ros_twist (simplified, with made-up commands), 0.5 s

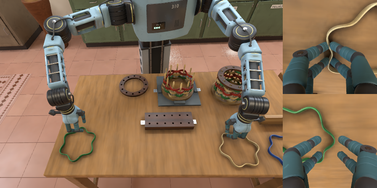R 433 -514 50, 0 0 -100, -98 21 0, 32, tips 19 -24 131, 19 24 131, -19 24 131, -19 -24 131. L 617 186 15, 0 0 -100, 99 -14 0, 0, tips 19 6 130, 19 -8 130, -19 -7 131, -19 7 131. Base. Camera 894 -263 742, -64 9 -76, 20 98 -5

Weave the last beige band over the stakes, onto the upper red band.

right_twist: {linear: {x: 0.000, y: 0.000, z: 0.000}, angular: {x: 0.00, y: 0.00, z: 0.00}}
right_gripper: {position: 0.032}
right_thumb: {thumb_x: 0.000, thumb_y: 0.000, thumb_z: 0.000}
right_index: {index_x: 0.000, index_y: 0.000, index_z: 0.000}
right_middle: {middle_x: 0.000, middle_y: 0.000, middle_z: 0.000}
right_ring: {ring_x: 0.000, ring_y: 0.000, ring_z: 0.000}
left_twist: {linear: {x: -0.048, y: -0.021, z: 0.132}, angular: {x: 0.00, y: 0.00, z: 0.05}}
left_gripper: {position: 0.000}
left_thumb: {thumb_x: 0.000, thumb_y: 0.000, thumb_z: 0.000}
left_index: {index_x: 0.000, index_y: 0.000, index_z: 0.000}
left_middle: {middle_x: 0.000, middle_y: 0.000, middle_z: 0.000}
left_ring: {ring_x: 0.000, ring_y: 0.000, ring_z: 0.000}
cmd_vel: {linear: {x: 0.000, y: 0.000}, angular: {z: 0.000}}
